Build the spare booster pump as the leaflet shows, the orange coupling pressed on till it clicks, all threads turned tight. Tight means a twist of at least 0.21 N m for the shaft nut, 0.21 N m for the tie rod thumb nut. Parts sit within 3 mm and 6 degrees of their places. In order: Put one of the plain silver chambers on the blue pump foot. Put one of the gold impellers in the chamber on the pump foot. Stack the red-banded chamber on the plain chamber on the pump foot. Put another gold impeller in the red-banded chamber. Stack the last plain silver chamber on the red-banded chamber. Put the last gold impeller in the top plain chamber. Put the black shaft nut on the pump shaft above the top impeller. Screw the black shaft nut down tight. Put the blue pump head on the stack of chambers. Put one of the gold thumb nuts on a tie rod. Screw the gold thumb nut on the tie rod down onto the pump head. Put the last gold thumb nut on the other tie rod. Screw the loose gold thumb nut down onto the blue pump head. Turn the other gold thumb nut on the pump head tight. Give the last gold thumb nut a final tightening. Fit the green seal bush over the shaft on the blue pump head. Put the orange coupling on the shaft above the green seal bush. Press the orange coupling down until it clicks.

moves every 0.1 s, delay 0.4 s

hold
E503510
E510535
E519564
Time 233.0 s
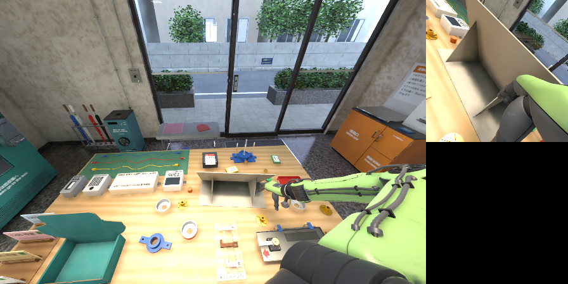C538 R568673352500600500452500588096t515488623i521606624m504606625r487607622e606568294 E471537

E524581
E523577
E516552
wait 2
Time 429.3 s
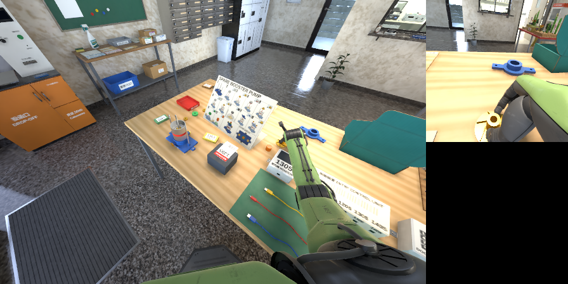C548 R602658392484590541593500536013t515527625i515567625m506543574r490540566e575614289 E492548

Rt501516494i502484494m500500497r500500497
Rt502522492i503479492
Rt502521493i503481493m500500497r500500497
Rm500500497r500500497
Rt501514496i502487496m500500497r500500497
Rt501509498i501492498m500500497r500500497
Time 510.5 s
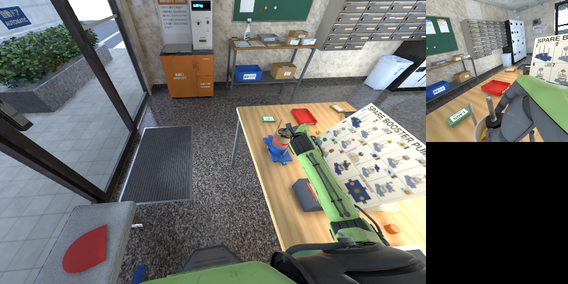C548 R590627380481568570590483541015t515526624i515569626m506544574r490540566e592616265 E492548

R499501499498511510500m500500497r500500497
R500501499499505504500t511545475i510454472m500500497r500500497
Rt512543477m500500497
Rm500500497r500500497
R502501499499501500500
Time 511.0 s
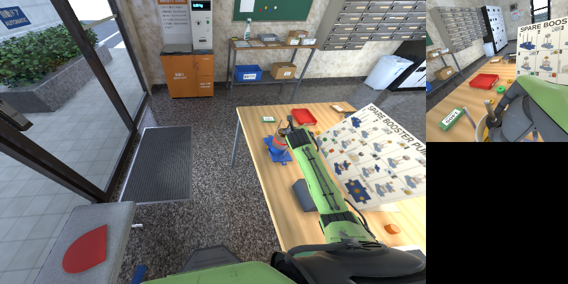C548 R590627380483568571598504519010t510530623i516566625m506544571r490540563e586618272 E492548

R502501499499504503500t513543476m500500497r500501497
R501502499499508507500
R501502498499510509500t514543476m500500497r500501498
R501502498499511509500
R501502499500508506500
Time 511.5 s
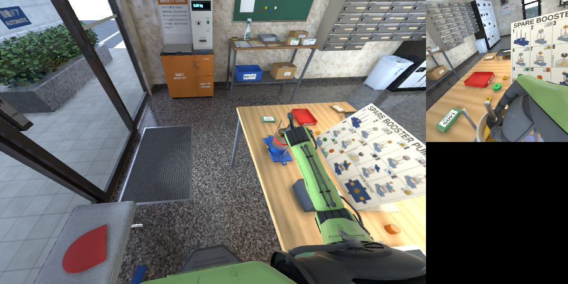C548 R590627380484568571598506516010t510531623i516567625m507544567r490540559e586618273 E492548

Rt515543475i510455474m500501499r500501499
R500500502t515544475i509456475
R500500502500500500500
Rt514539480i508461481r500501500
Rt506518495i502482495
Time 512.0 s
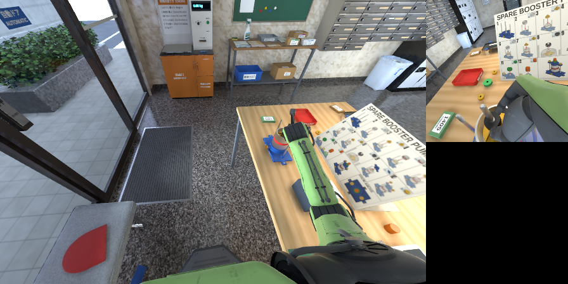C548 R591627380486567573598519501009t510530623i516565624m507544563r490541556e583618276 E492548

Rt500499500i500501500r500499500
Rt500499500i500502500r500499500
Rt500498499i500503499
Rt501498499i500504500
Rt503490500i500509500m500499504r500499504
Rt505490501i500509501m500499506r500499505
Rt504494501i500505501m500500507r500498506
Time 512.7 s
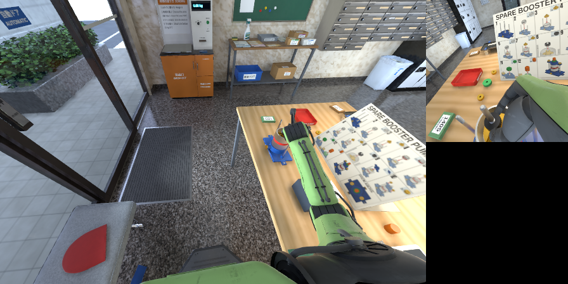C548 R591627380486567573598519501014t509527624i515567625m507545563r490542556e583618276 E492548

Rt503499501i500499501m500500506r500499506
Rm500500505
Rt501501500r500500503
Rm500500502
Rt500501500
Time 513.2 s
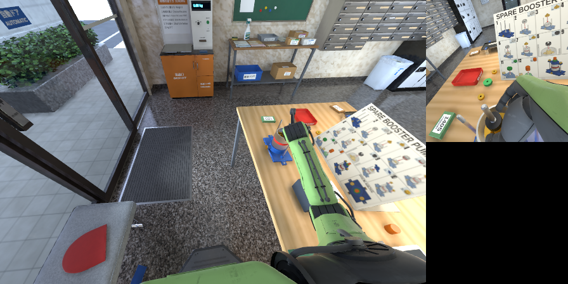C548 R590627380486567573598519501028t514518624i515577625m507544569r490540562e583618276 E492548

R500499501497499499500
R500499501493498498500
R500498502490497496500
R500498502487494495500
R500497502485492494500
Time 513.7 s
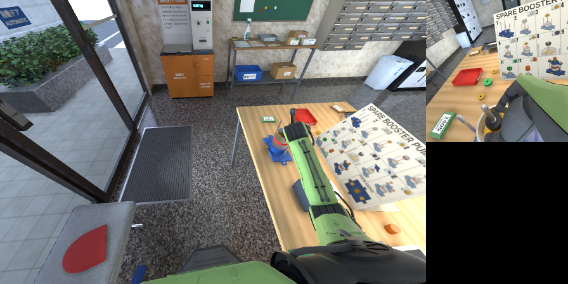C548 R590627380486568572598519502025t515519624i515574626m507544574r490540566e583618277 E492548

R500498502485490493500
R500498502487488493500
R500498502488488493500
R500498502489488493500
R499499502491488493500
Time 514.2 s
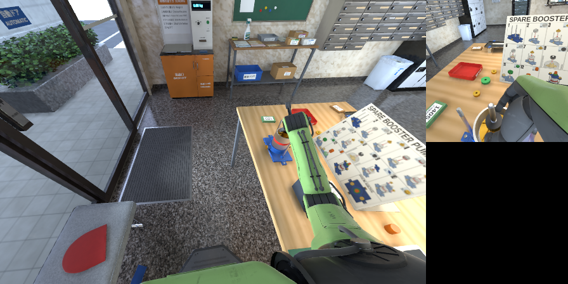C548 R591627381487585552599510510025t515519624i515574626m507544574r490540566e579615285 E492548

R499499501493490494500
R500499501495492496500
R500499501497496498500
hold
R499500500
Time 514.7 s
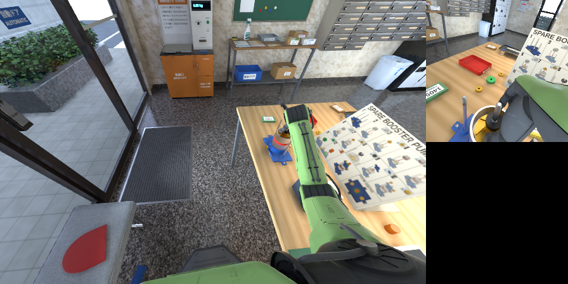C548 R590626381488594532595501531025t515519624i515574626m507544574r490540566e577612290 E492548

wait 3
Rt500505500i500495500
R500499500501499499500
Ri500494500
R500500500500500500500t500504500i500494500
Rt500504500i500494500
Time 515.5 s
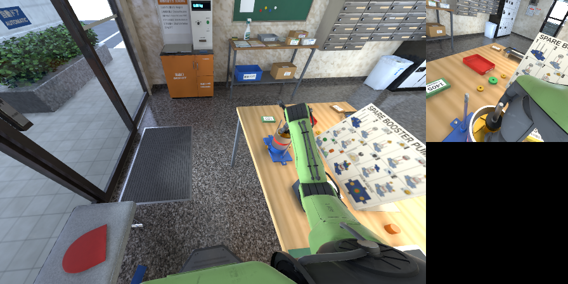C548 R590626381489595529594500534024t515520624i515574626m507544574r490540566e577612290 E492548

R500500500t500504500i500499500
Rt508503500
Rt518501499
Rt519501499
Rt518501498
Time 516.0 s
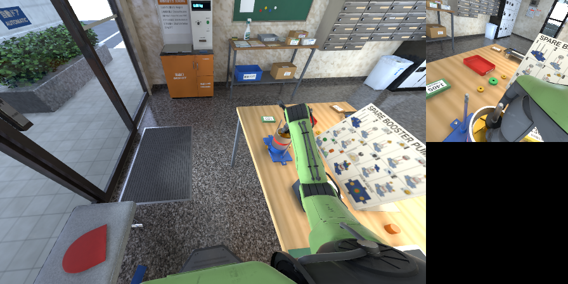C548 R590626381489595529594500535015t515526624i515567626m507544574r490540566e577612290 E492548

Rt500501500
Rt491501501
Rt488501501
hold
hold
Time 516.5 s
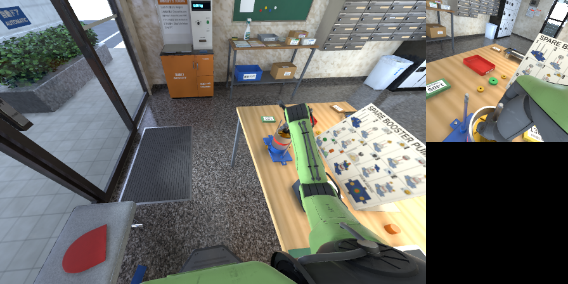C548 R591626381489595529594500535014t537527623i515568626m507544574r490540566e577612290 E492548

hold
Rt500501500
Rt501500500
Rt500498500i500502500
Rt500497500i500503500
Rt500496500i500505500
Rt496495500i500505500
Rt493496500i500503500
Rt492498500
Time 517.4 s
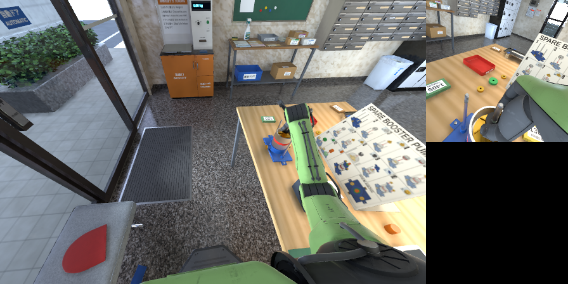C548 R591626381489595529594500535015t526526625i515569626m507544574r490540566e577612290 E492548

Rt494499500i500499500
Rt496500500
hold
Rt498500500
hold
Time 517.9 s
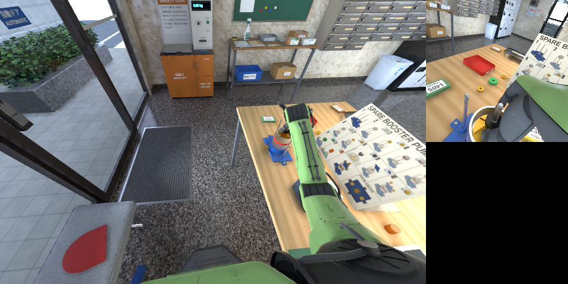C548 R591626381489595529594500535022t519521625i515574626m507544574r490540566e577612290 E492548

hold
Rt500506500i500493500
hold
Ri500493500
Rt500505500i500495500
Rt500510498i501488497
Rt503529490i505470488m500500497r500501498
Rt506544478i509456475r500500497
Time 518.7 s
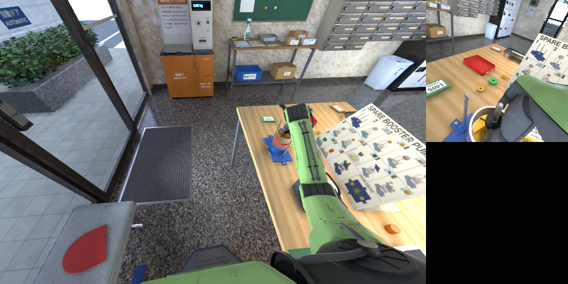C548 R591626381489595529594500535015t515526625i515567626m507544574r490540566e577612290 E492548

Rt506547473i510454471m500500497r500500497
Rt507549472i511453470m500500497r500500497
Rt507547473m500500497r500500497
Rt507545474i511451470m500500497r500500497
R502499500m500500497r500500497
hold
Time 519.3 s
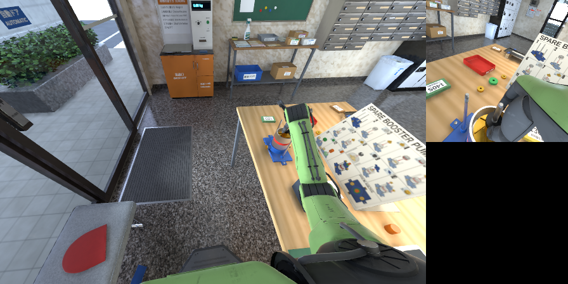C548 R590626381489595529594500535010t515530624i515567625m507544570r490540562e577612290 E492548

Rt506545475m500500497r500501498
hold
Rt512544475m500500498r500501499
Rt515543475i511450469
Rt516543475
Rt514544475i510450470
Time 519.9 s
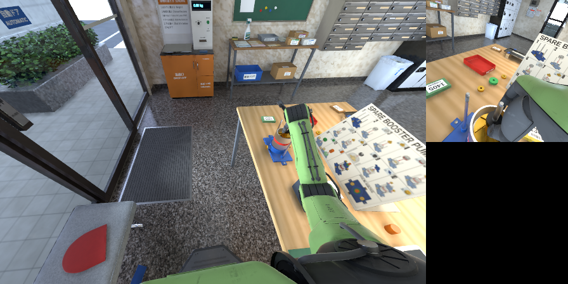C548 R590626381489595529594500535010t515530624i515567625m507544565r490541558e577612290 E492548

Ri510451471
R500498502t506544475i510452471
hold
hold
hold
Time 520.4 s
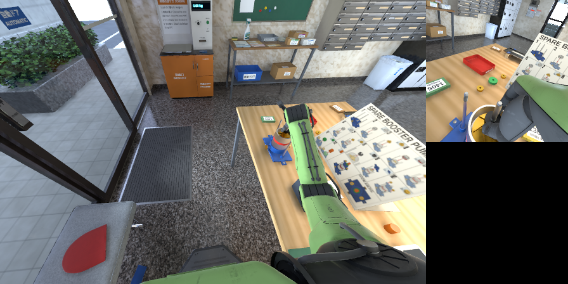C548 R590627381490595529593500536010t526530624i515566625m507544564r490542557e577612290 E492548

Rt494522486
Rt493521486
hold
R497498500
Rt495488503i503485494
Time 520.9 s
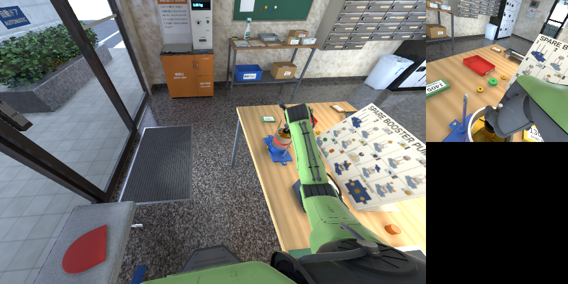C549 R592626380490595529594499535000t536552614i515562624m507544564r490542557e578612289 E492548

R497498499t492470505i500509499
Rt490467506i500509499
R493500499t487471505i499509499
Rt492481503i499514501
R497502504t500494502i502509502
Rt504503502i504506502
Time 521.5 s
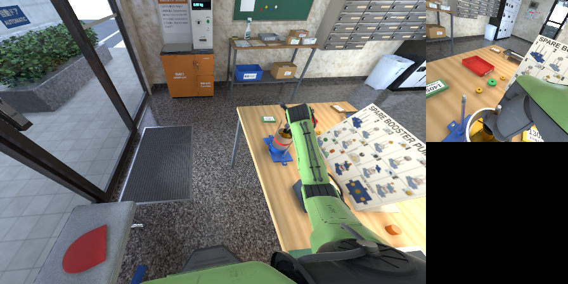C549 R592626380491595529594499535003t534535618i516563623m507544564r490542557e578612289 E492548

Rt504505502
Ri503499501
hold
R500500500
hold
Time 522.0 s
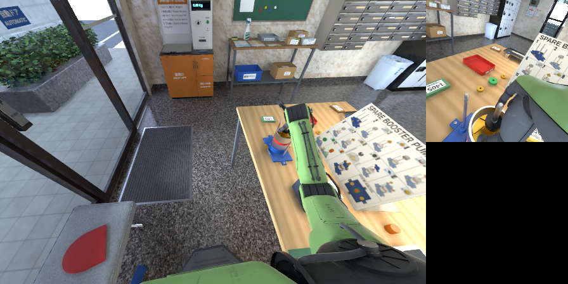C549 R590626381489595529594500535032t527513623i518577624m507544564r490542557e577612290 E492548

Rt499500500
R500499499499499499500
R501500499497496498500
R501500499495493496500
R502500498494491494500
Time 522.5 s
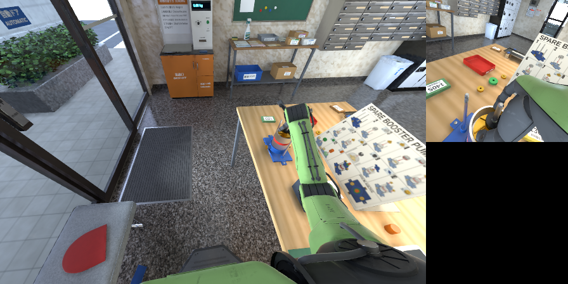C548 R590626381489595529594500535029t528516624i521577625m507544564r490542557e577612290 E492548

R502499498494489493500
R501500498494489493500
R501500498495490494500
R501500498496493495500
R501500499497496497500
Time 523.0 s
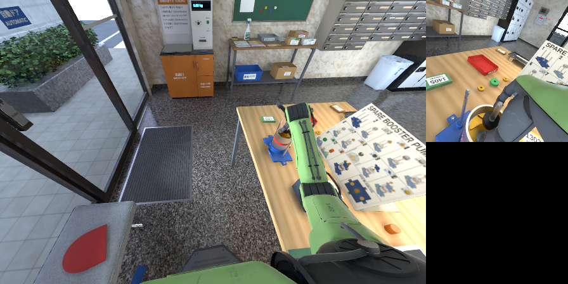C548 R591626380494598519588496548029t527516624i521577625m507544564r490542557e578611290 E492548

hold
hold
R499500500500500500500
hold
Rt503515500i501488500
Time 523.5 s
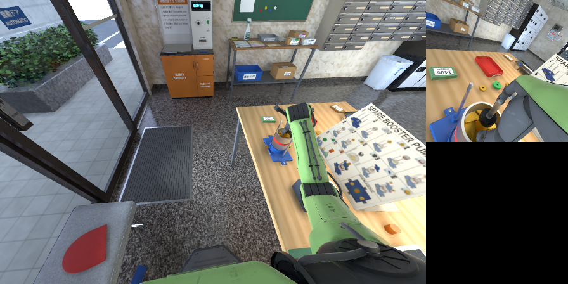C548 R592627379500599512581493558029t527516624i521577625m507544564r490542557e578611290 E492548

hold
Ri500488500
Rt502506500
Rt502509499i499491499
Rt502513498i499487498
Rt502516496
Rt503518494i500488497
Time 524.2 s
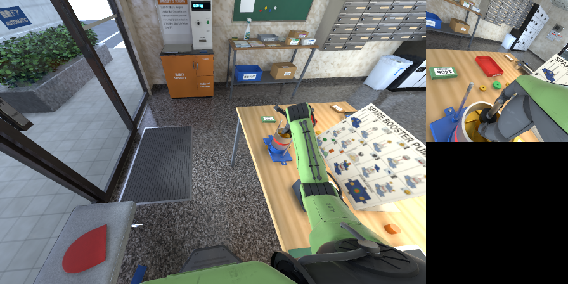C548 R592626379500599512581493558013t530527625i521566626m507544564r490542557e578611291 E492548

Rt502519493
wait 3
Rt500504500i500495498
Rt507507499i500490497
Rt504510498
Rt502515497
Rt501518495
Rt501521493
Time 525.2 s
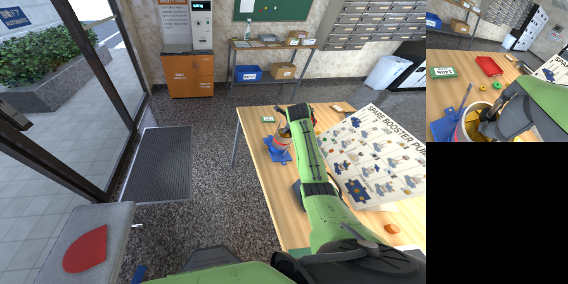C548 R592626379500599513581493558012t531527625i521566627m507544564r490542557e578611290 E492548

Rt501523491
hold
hold
Rt501500500
Rt501500500
Rt502501499
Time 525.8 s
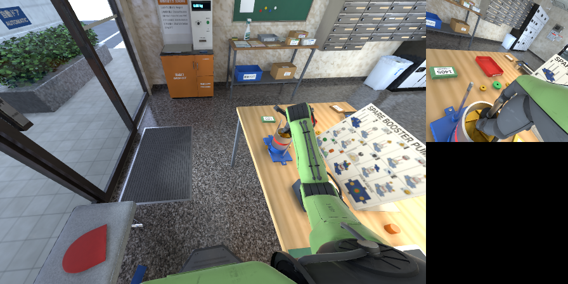C548 R592627379500599512581493558009t536531624i522567627m507544564r490542557e578612291 E492548

Rt502506498
R499500499t502510497
R500500498500501500500t502513497
hold
R500499498
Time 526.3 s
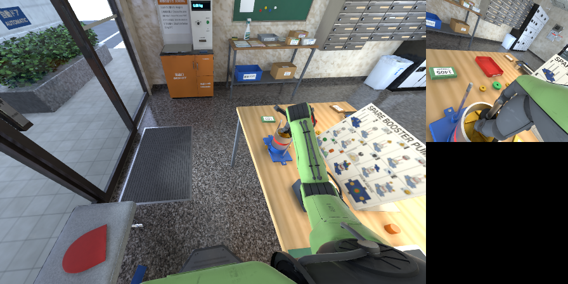C548 R592627379500599513581493558011t538528624i522564626m507544564r490542557e578611290 E492548

Rt495504500
Rt491505500
R500500500t489507499
R501500499t493510498
Rt499515497i499489498
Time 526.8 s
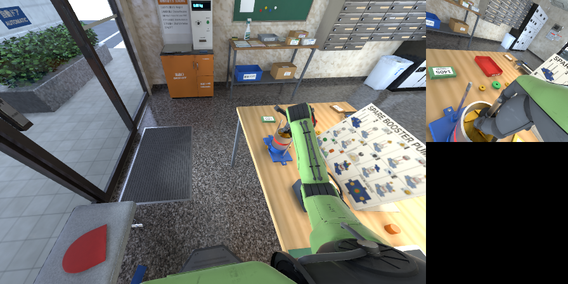C548 R592626378500599513582493557010t540530624i522565626m507544564r490542557e578611290 E492548

Rt501521496i499488498
hold
Rt499519496
hold
Rt498517495
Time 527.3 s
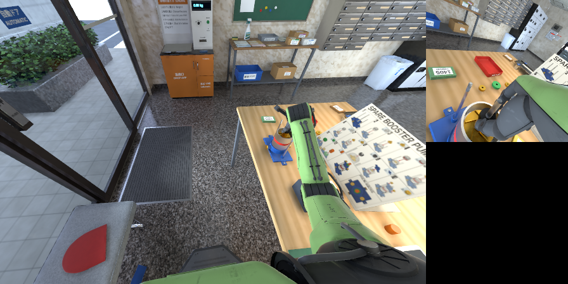C548 R593626378500599513582493557010t538530624i521565627m507544564r490542557e578611290 E492548

hold
hold
R501501500
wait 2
Rt511496497i500507501
Rt519477493i500514500
Rt520476492i500512500
Rt507480495i500509499
Rt493494501i500501498
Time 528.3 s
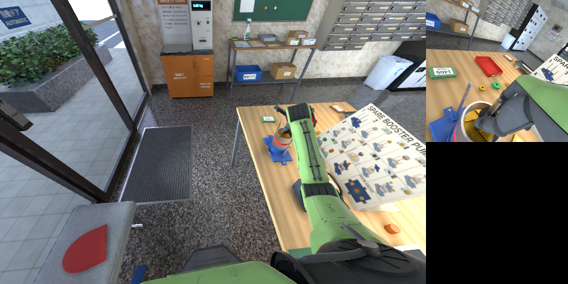C548 R592626378500599513581493558009t540531624i521566628m507544564r490542557e578612290 E492548

Rt487503504
Rt489506504
hold
Rt497503501
hold
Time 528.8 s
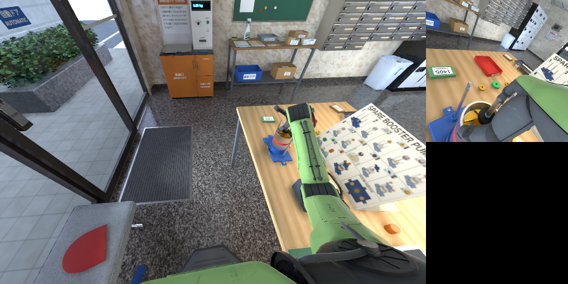C548 R593627378500599512582493557037t550508620i521578626m507544564r490542557e578611290 E492548

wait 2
Rt484500502i494499499m499500511r500499509
Rt472503502i494497499
hold
Rt486504500
Rt497504500i500497500
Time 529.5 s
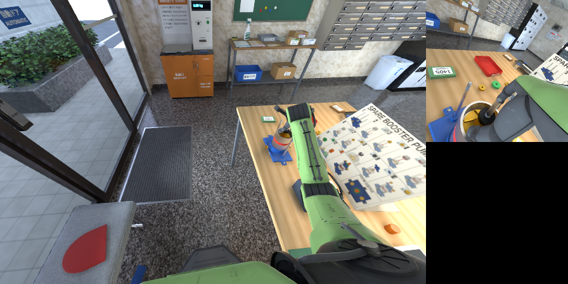C548 R593627378500599512582493557032t540514623i520577626m507543566r490541559e578611290 E492548

Rt500515498i501485498m500500498r500500498
Rt500504500i500496500m500500499r500499500
Rt499498501i499504501m500500501r500500501
Rm500500501r500500501
Rt500496500
